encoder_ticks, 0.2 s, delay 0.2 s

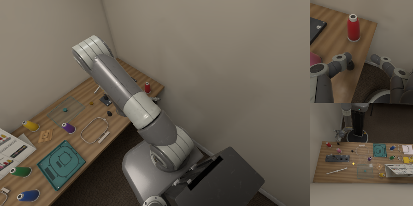R joints -11 58 -6 128 76 -57 112, 520 -157 117, 40 -67 -63, -85 -53 3, 43, tips 0 -34 176, 30 125 157, 0 32 178, -30 125 157. Torso joints 906. Base. Head -36 58. Camera -4 116 981, 43 -31 -85, -59 -81 0
1925,2705,1980,3502,2910,1402,3322,43,0,-34,176,30,125,157,0,32,178,-30,125,157,906,0,0,2048,1636,2709

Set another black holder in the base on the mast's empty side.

1912,2765,1991,3460,2858,1376,3354,43,0,-34,176,30,125,157,0,32,178,-30,125,157,906,0,0,2048,1636,2709
